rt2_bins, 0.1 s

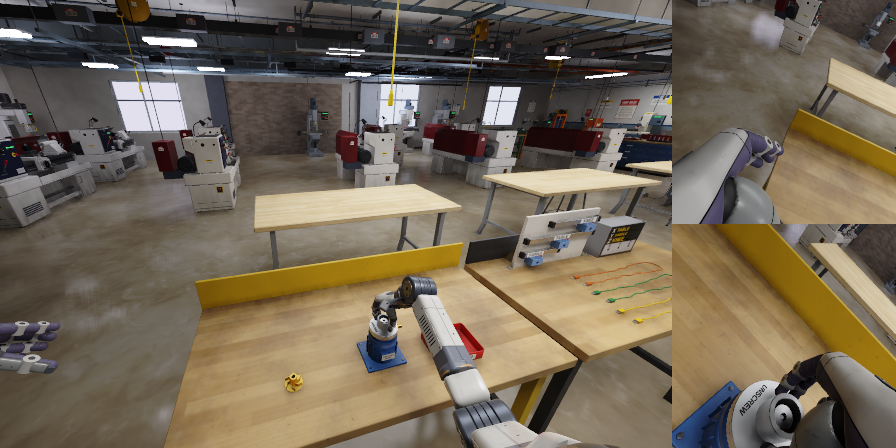R 565 -555 1008, 0 0 -100, 100 -10 0, 46, tips 16 16 124, 24 77 126, 7 77 125, -10 42 59, -22 41 54. L 611 143 1314, 9 -81 -58, -97 -20 14, 96, tips 15 12 123, 21 -106 124, 4 -106 125, -13 -107 122, -28 -104 102. Base. Camera 125 -53 1643, 75 -53 -40, -57 -82 0

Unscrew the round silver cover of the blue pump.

0 128 128 128 128 128 87 132 128 128 128 128 128 128 128 128 128 128 128 130 128 128 128 128 128 128 128 128 128 0 128 128 128 128 128 128 128 128 128 128 128 128 128 128 128 128 128 128
